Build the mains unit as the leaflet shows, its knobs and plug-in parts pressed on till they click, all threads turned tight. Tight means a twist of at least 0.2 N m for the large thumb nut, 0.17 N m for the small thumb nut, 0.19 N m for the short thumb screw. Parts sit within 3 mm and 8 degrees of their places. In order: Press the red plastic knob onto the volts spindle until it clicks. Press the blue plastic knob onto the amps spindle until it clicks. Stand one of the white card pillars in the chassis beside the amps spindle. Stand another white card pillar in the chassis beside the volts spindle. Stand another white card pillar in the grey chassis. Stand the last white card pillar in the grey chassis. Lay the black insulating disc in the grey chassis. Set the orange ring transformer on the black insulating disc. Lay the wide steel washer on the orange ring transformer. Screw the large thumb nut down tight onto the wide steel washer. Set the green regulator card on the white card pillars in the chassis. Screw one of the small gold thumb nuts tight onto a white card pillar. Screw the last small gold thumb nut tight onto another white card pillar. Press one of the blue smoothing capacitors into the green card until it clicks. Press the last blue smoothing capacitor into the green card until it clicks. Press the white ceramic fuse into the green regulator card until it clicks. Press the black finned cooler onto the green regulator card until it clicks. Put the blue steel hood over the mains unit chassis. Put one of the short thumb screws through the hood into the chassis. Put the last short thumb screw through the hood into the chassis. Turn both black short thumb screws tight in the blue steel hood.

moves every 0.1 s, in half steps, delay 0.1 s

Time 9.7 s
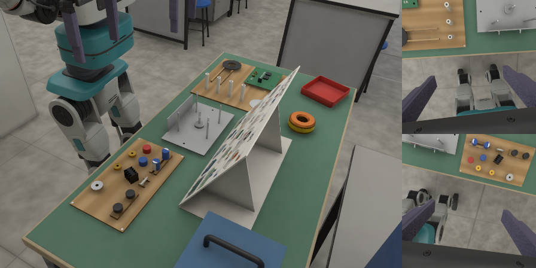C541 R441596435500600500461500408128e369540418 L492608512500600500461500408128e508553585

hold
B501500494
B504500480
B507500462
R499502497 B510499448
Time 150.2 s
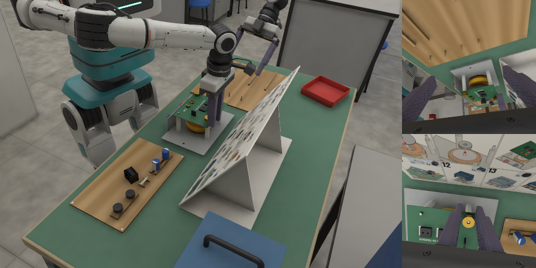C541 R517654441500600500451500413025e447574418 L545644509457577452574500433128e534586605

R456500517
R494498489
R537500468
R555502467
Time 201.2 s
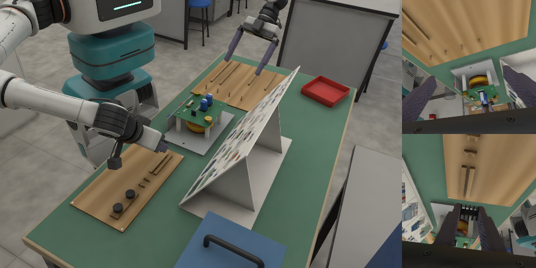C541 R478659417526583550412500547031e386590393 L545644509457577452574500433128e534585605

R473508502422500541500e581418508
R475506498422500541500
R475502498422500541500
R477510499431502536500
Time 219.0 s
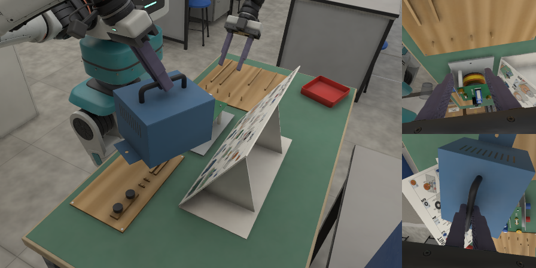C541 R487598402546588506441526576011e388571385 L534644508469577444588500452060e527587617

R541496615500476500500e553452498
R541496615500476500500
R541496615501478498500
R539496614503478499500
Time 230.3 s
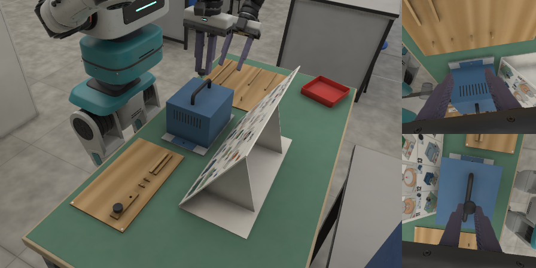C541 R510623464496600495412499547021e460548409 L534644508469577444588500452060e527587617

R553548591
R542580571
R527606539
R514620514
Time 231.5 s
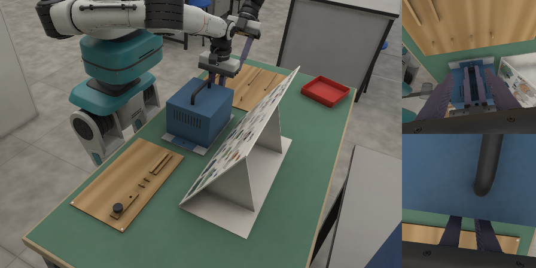C541 R521667483498600495412500547021e483569430 L534644508469577443588500452060e527587617

R500500500
R501504498
R501508498
R500510500
R500510500
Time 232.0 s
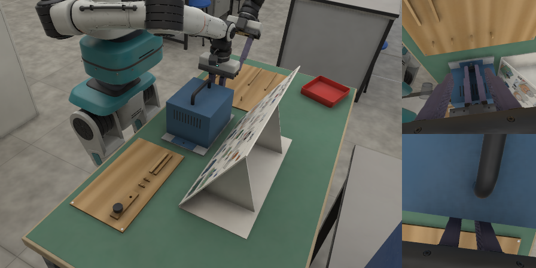C541 R521668483497600495412500547021e483570430 L534644508469577443588500452060e527587617

R500508500
R500506500
hold
R498502499
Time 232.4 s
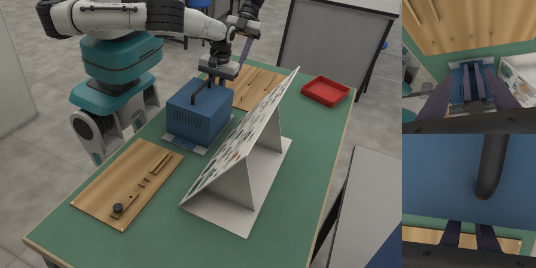C541 R521669483497600495412500547021e483571430 L534644508469577443588500452060e527587617

R498504499
R498506499500504500500
R500506500500518500500
R501506498500532500500
R501506498500536500500
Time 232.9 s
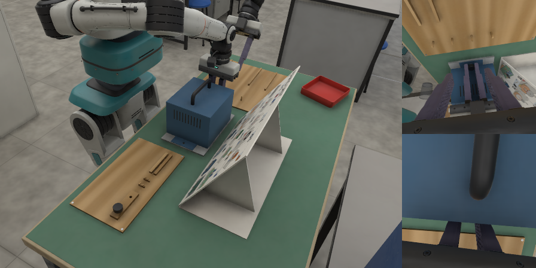C541 R521669483497600496417500555021e483571430 L534644508469577443588500452060e527587617

R501504498500534500500
R501498498500520500500
R498494499
R498492499
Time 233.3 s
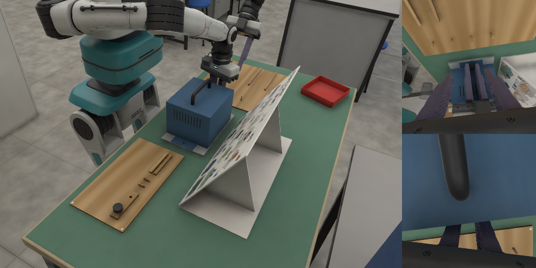C541 R521669483496600497428500570021e483571430 L534644508469577443588500452060e527587617

hold
hold
R500500500500500500500
hold
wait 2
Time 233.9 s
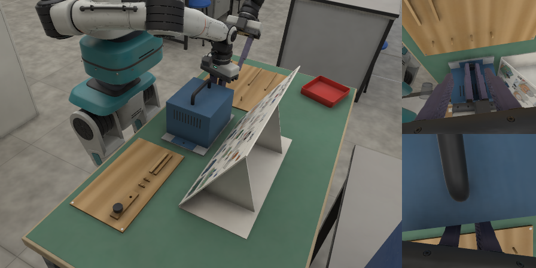C541 R521669483496600497428500570021e483571430 L534644508469577443588500452060e527587617

R498500499500500500516 L500500500500500500474
hold
hold
hold
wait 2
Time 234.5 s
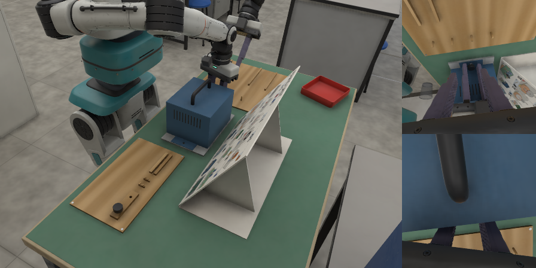C541 R521669483496600497428500570037e483571430 L534644508469577443588500452035e527587617

R502496501 L500498500500502500500
R500466500 L496482498503514497500
R500430500 L492468494509530495500
R500400500500502500500 L485482489514554488500
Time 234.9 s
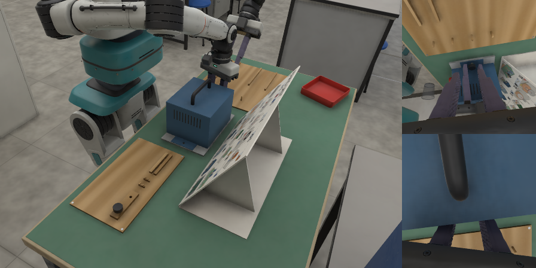C541 R521664483497600497428500570037e482566429 L533641508466578447584499446034e531586613

R501384498 L481508488518576484500
R495380485500498500500 L484520487517586479500
R490388468500496500500 L486522488512586477500e557490389
R478414439503492499500 L488522486508586475500e540488398
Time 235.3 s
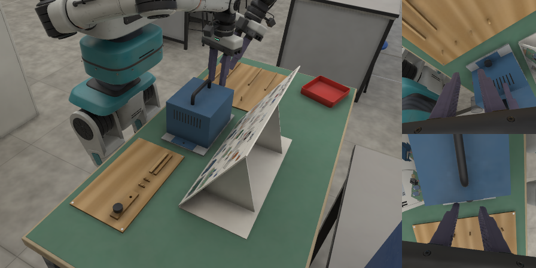C541 R521642482497600497429500570037e477557426 L530642506456586475549500413034e542586596

R468444409503488497500 L492524484504586474500e531490400
R463474391506486496500 L493524480501586472500
R461492386506486496500 L494522478496586472500
R460500384505486498500e412516414 L494520478491586475500
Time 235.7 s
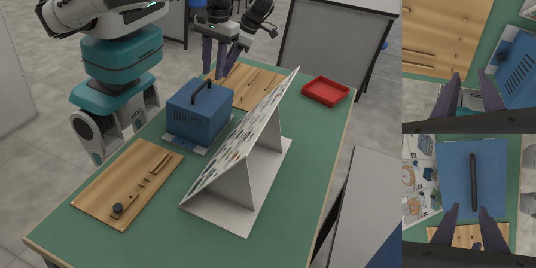C541 R515629464500600500423500564037e463552410 L528647502468595505485500401034e549584575

R460502384503486497500e408518425 L495520476486586477500
R459500385503486497500e403524432 L494520472482586480500
R456500387505486498500e401530442 L493520469480586481500
R451502389505486498500e401532452 L492520466478586486500
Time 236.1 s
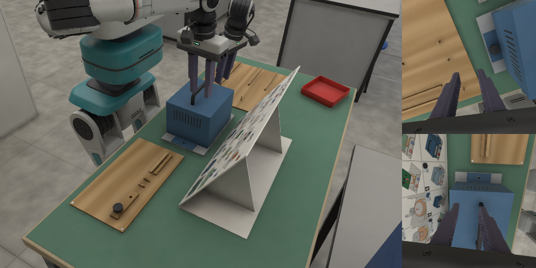C541 R505629439503600504417501555037e442556392 L527652497491599509427500431034e550584564

R443500392505484498500 L490520466476586490500
R436498398505484498500 L486518466473586493500e499514523
R428500401505486498500 L484518465473586497500e500514532
R423500403505486498500 L483520467475584503500e497518527
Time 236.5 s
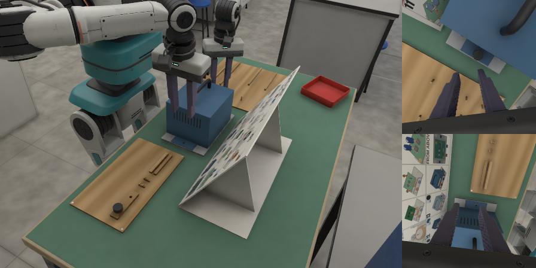C541 R493629415505599510411500545037e419564383 L524656489501600492400500490034e550586565

R422500405505486498500 L482522471476578505500
R422502407504486500500 L487530479482554506500
R421510409504484500500 L493540491492528503500
R428530412507484499500 L497528497497512501500
